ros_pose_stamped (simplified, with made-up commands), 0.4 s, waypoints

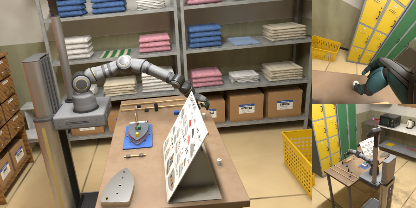R 720 -56 61, 17 30 -94, 87 -49 0, 19, tips 13 17 104, 13 61 105, 5 36 63. Base. Camera 504 -1649 728, -2 93 -36, 100 -1 -9
pose: {position: {x: 0.7204, y: -0.0562, z: 0.0607}, orientation: {x: -0.850, y: -0.497, z: -0.150, w: 0.087}}
gripper: {position: 0.0190}
thumb: {thumb_x: 0.0126, thumb_y: 0.0173, thumb_z: 0.1044}
index: {index_x: 0.0128, index_y: 0.0613, index_z: 0.1050}
middle: {middle_x: 0.0053, middle_y: 0.0364, middle_z: 0.0627}
base: {forward: 0.0000, left: 0.0000, turn_left: 0.000}

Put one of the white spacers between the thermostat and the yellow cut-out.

pose: {position: {x: 0.7222, y: -0.0555, z: 0.0207}, orientation: {x: -0.850, y: -0.497, z: -0.150, w: 0.087}}
thumb: {thumb_x: 0.0126, thumb_y: 0.0173, thumb_z: 0.1042}
index: {index_x: 0.0128, index_y: 0.0613, index_z: 0.1048}
middle: {middle_x: 0.0053, middle_y: 0.0364, middle_z: 0.0628}
base: {forward: 0.0003, left: -0.0001, turn_left: 0.000}
